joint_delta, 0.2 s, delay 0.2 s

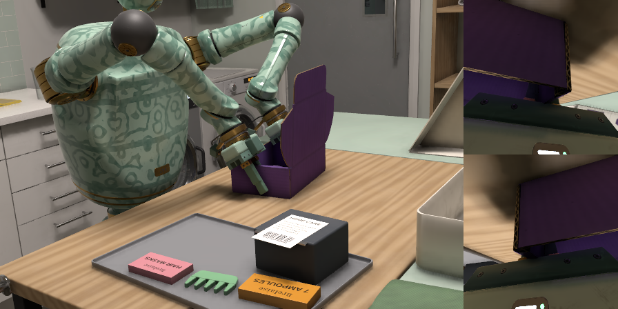R joints 125 9 -134 111 -134 56 -86, 525 -47 22, 51 6 -86, -12 99 0, 13. L joints 124 31 -136 125 -149 72 -83, 502 176 26, 54 8 -84, -14 99 0, 10. Torso joints 268. Base. Camera 1247 -1114 459, -58 77 -26, 80 59 -6

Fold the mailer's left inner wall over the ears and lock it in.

R493496494503468507522500 L484495491497463505522499 T498 B500500500
